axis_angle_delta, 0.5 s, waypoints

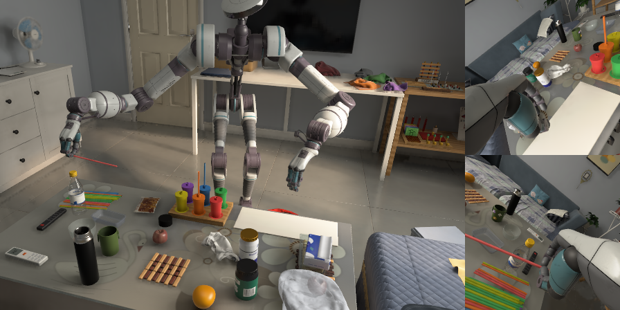R 565 -817 245, 9 -6 -99, 97 -21 10, 0, tips 24 48 133, 27 68 136, 9 55 83. L 799 209 219, 0 0 -100, -77 64 0, 21, tips 21 -37 153, 30 -79 155, 6 -79 155. Camera 2145 -167 967, -91 7 -41, 6 100 3

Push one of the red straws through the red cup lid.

right position: 3.2 15.9 10.8; rotation: -0.78 -0.33 0.54 24.4; gripper: 0.0; thumb: 0.0 0.2 -0.1; index: 0.0 -0.2 -0.1; middle: 0.0 0.0 0.0
left position: 0.0 0.0 0.0; gripper: 2.2; thumb: 0.0 0.0 0.0; index: 0.0 0.0 0.0; middle: 0.0 0.0 0.0
